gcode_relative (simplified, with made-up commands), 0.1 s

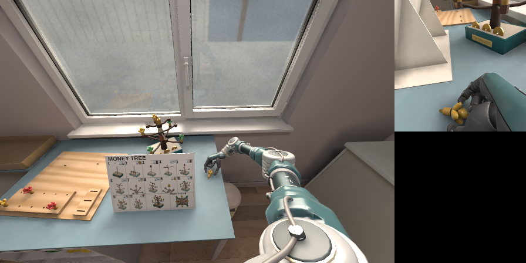R 476 -341 920, -41 51 -75, 79 62 -1, 23, tips 15 20 124, 15 73 126, 6 44 74, -10 41 66, -21 39 60. Base. Head -30 40. Camera 127 -49 1616, 66 -38 -64, -50 -87 0

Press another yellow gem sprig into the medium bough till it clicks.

G91 G1 X0.0 Y0.0 Z0.0 A0.0 B0.0 C0.0 S20.5
M100 (thumb) -0.1 2.9 0.0
M100 (index) 0.1 -3.7 0.0
